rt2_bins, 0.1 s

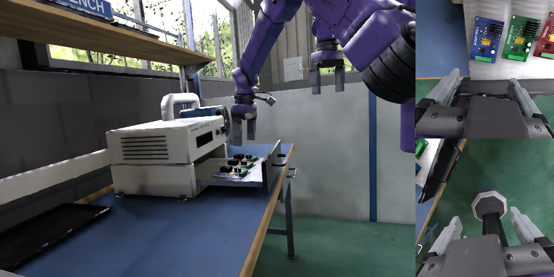R 453 -7 332, 0 0 -100, 0 -100 0, 94. L 565 262 192, 8 5 -100, 55 -84 0, 94. Camera -189 695 340, 92 -36 -15, -38 -92 -10

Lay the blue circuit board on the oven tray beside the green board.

1 128 128 128 128 128 128 0 128 128 128 128 128 128 0
